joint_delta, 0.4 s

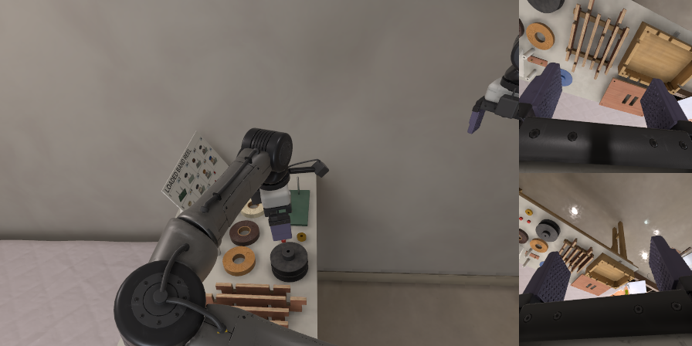R joints 114 7 -85 67 -68 103 -75, 546 29 573, -1 6 -100, -66 -75 -5, 94. L joints -6 109 16 108 112 -90 124, 403 485 475, 5 -3 -100, -98 -20 -4, 94. Torso joints 454. Base. Camera -132 394 987, 79 18 -59, 13 -98 -12

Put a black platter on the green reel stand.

R501499500497500501499500 L500501501499501500499500 B516500511
